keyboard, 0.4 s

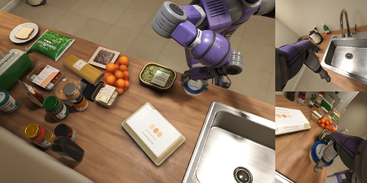R 207 793 485, 0 100 0, -93 0 36, 95, tips 10 -7 124, 23 103 122, 3 104 123, -16 101 120. L 558 555 348, 0 100 0, -30 0 95, 96, tips 15 12 123, 21 -106 124, 4 -106 125, -13 -107 122. Camera 918, -7 86 51, 100 8 0

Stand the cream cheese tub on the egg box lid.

R> a56 r1 s54 q7 x15
